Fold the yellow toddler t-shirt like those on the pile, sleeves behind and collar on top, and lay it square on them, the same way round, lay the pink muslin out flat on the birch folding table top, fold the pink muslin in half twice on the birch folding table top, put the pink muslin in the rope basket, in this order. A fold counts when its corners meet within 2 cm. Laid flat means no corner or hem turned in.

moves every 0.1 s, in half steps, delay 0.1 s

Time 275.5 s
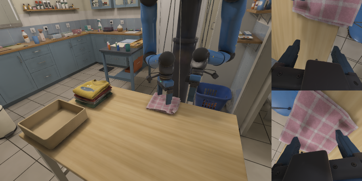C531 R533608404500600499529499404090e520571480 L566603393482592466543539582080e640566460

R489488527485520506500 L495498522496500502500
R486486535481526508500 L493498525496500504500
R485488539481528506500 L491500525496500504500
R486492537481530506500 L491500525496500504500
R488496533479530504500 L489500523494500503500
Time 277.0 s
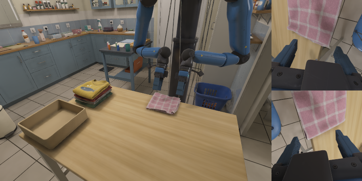C531 R526606426475585453463447424090e501564522 L556607410475584452539554575092e651564443

R500502500
hold
hold
R500504500 L500504500
R500510500 L498508500
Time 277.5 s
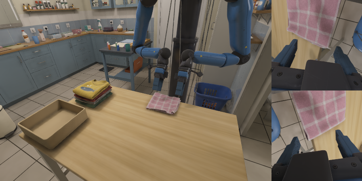C531 R526607426475584452461446426090e500564523 L556607410474584452539555574092e651564442

R500514498 L496514498
R498516496 L496516498
R499516494 L496518496
R499516494 L496516496
R497516494 L497516494
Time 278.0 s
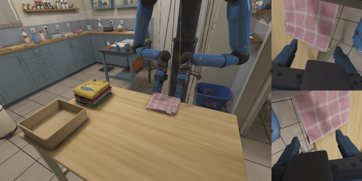C531 R525611425475584452461446426090e500564523 L555611409474584452539555574092e650564443

R495516491 L495516491
R493516489 L493514489
R493512487 L493512487
R492508485 L492508483
R490504483 L492506483
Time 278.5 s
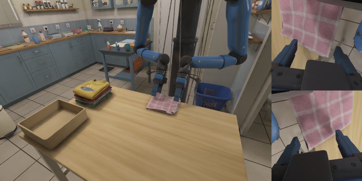C531 R524615422475584452461446426090e503565522 L553615406474584452539555574092e648565445

R492502485 L492502485
R493500487 L493498489
R497492494 L497492494
R500482498 L498484498
R500480500 L498478498
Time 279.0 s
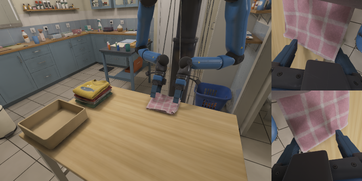C531 R522615419475584452461446426090e506566521 L552615403474584452539555574092e645566446

R500482498 L500480498
R498484498 L498484498
R498488496 L498490498
L498494498
L500498498
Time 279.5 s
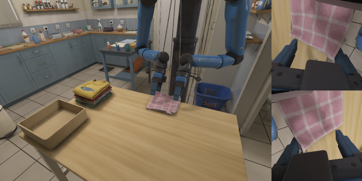C531 R522611418475584452461446426090e507566520 L551611403474584452539555574092e645566447

hold
hold
hold
R501500506500500500460 L503500506500500500460
R505500511500500500460 L505502511500500500460
R507502513500500500460 L507502513500500500460
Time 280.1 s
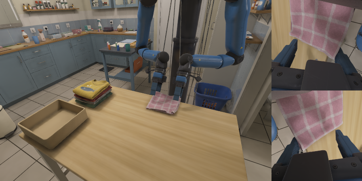C531 R522611419475584452461446426090e506566521 L552611403474584452539555574092e645566447

R508506515 L508504515
R508508515 L508506515500500500460
R507508513500500500460 L507508513500500500460
R507508513500500500460 L507508513500500500460
R508508515500500500460 L506510515500500500460
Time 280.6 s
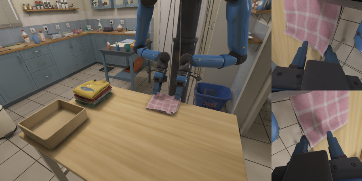C531 R524612422475584452461445426042e503565522 L554612407474584452539555574037e648565445

R506508515500500500466 L509510513500500500471
R505508513 L507508511
R503506506 L503504506
L502502502
hold
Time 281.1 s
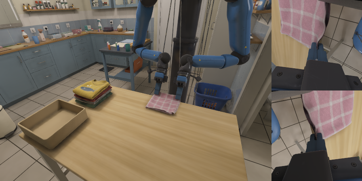C531 R525614425475584451461445426004e500564523 L555614410474583451539555574004e650564442

hold
R498490496 L496488496
R495476489500500500500 L493474489
R490460483 L490462483498500500500
R489450477498500502500 L488452479
R487448474496500504500 L487446474498500502500
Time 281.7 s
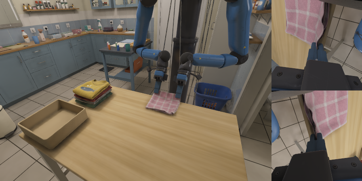C531 R524609423475584451461445426004e502564522 L554609408474583451539555574004e649565444

R485448472 L485448472496498502500
R485448470498502502500 L485450472496498502500
R483450470498502502500 L483448470496500502500
R483450470496500504500 L484450468496500502500
R484450468496500504500 L484452468496500504500
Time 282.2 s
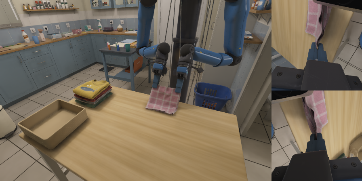C531 R520595416473582449462443428004e508567517 L550595400473582449538558572004e641567446

R482450468496500504500 L484450468496500504500
R482450468494500503500 L484450468494500501500
R482452466494500503500 L482450468494500503500
R482452466494500503500 L480452465494500503500
R482456464494500503500 L480456463494500503500
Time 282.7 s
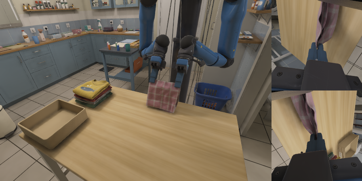C531 R516581406471579445464438430004e514570508 L545581391471579446537562569004e631570446

R478460461494502503500 L478460461494498503500
R477464457494502503500 L477464457494498503500
R477466455496500504500 L477468455
R475468453496500504500 L475470453496500502500
R473472453496500504500 L474470451494500503500
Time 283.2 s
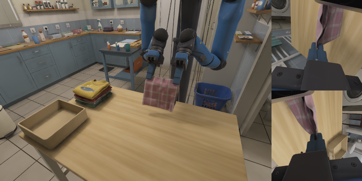C531 R510571395469575441465434434004e518572495 L539571380469575442535566567004e617572442

R474474451496500504500 L474472451494500503500
R476476451496500502500 L473476453496500504500
R476478451496500502500 L474480451496500502500
R474482451496500502500 L474480451496500502500
R474482451496500502500 L474482451
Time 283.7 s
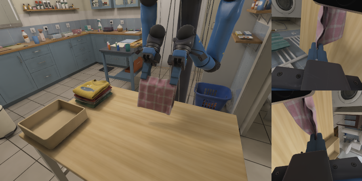C531 R503564381468572439466431436004e519571480 L532564366468572439533569564004e604571435

R474484451 L474484451498500502500
R472484448498500502500 L474486449
R472486448 L474486449498500502500
R474488449498500502500 L474486449
R474488449 L472490448498500502500
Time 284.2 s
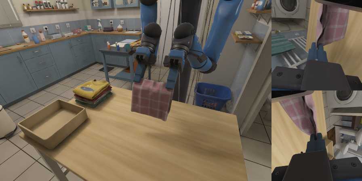C531 R495560367467571438467429437004e517568466 L525560352467571437533571563004e594568426

R472490448498500502500 L472492448
R472492448 L472492448
R474494451498500500500 L474494449498500500500
R474496451 L474496451
R474496449 L474496449
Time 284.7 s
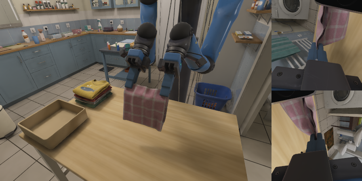C531 R487558353466570437468428438004e514564454 L517558337467570437532572562004e586564416

R472494448 L474494449
R472496448 L474494449
R474496449 L472496448
R474496449 L472498448
R474496451 L473498453
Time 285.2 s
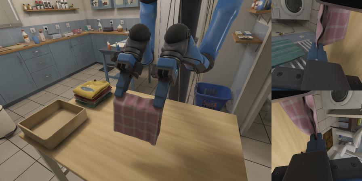C531 R480557338466570437468428438004e511558442 L509557322467570436532572562004e578557407

R479498459 L478496461
R485498472 L485496472
R493498487 L494498485
L498498498
hold
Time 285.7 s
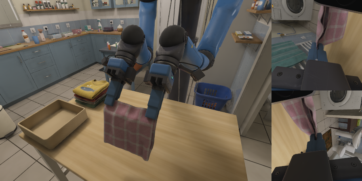C531 R475557328466570437468428438004e508552435 L504557313467570436532572562004e574552401

R500498502
hold
hold
hold
hold
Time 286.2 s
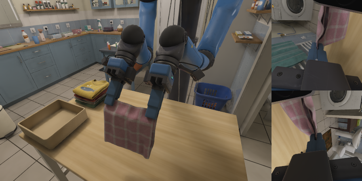C531 R475557328466570437468428438004e508552435 L504557313467570436532572562004e574552401

hold
hold
hold
hold
hold
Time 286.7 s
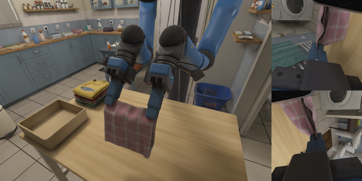C531 R475557328466570437468428438004e508552435 L504557313467570436532572562004e574552401

B500495500
B500486500
B500476500
B500467500
B500459501
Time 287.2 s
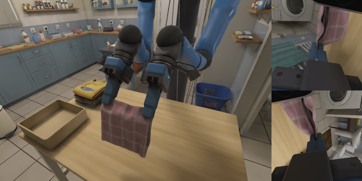C531 R471556330466570437468428438004e503552438 L500557315466570436532572562004e569552403

B500453501
B500448501
B500443501
B500440501
B500439500
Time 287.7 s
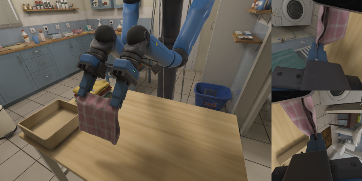C531 R447557343467570436468428438004e479552450 L476557328467570436532572562004e546552416

B500439500
B500439501
B500442501
B500447500
B500453500
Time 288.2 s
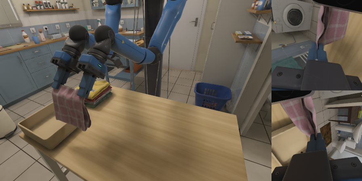C531 R417557358467570436468428438004e450552465 L446557343467570436532572562004e516552431

B501460501
B501467501
B500476500
B499485500
hold
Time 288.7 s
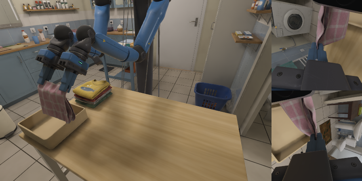C531 R398557368467570436468428438004e431552475 L428557352467570436532572562004e498552441

hold
hold
hold
hold
hold
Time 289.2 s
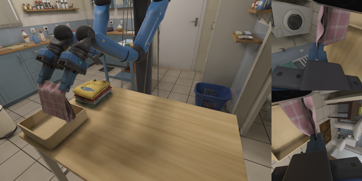C531 R398557368467570436468428438004e430552475 L428557353467570436532572562004e497552441

hold
hold
hold
hold
hold
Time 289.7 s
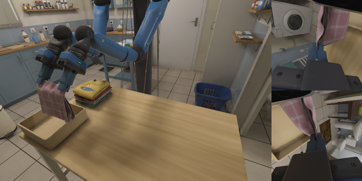C531 R398557368467570436468428438004e430552475 L427557353467570436532572562004e497552441

R492500503 L492500503
R483498506 L483498506
R477498507 L477498507
R473500507 L471500507
R469500506498500502500 L469500504498500502500
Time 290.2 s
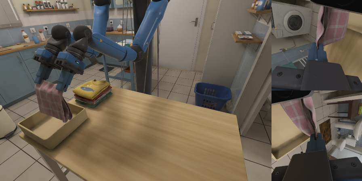C531 R395557369467570436468428438004e429552476 L424557354467570436532572562004e495551441

R469502506 L469500504
R471502505 L471500505
R471500503 L471500503
R472500501498502500500 L471502503498502500500
R474502501 L473502503
